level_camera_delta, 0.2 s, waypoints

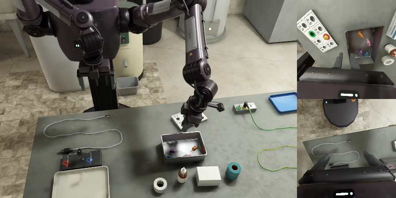R -202 720 782, 0 100 0, 100 0 7, 110. L 146 825 663, -25 97 4, -12 1 -99, 23. Camera 917, 0 71 70, 100 0 0

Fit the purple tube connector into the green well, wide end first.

R500500501500500500500 L479501457501507511500
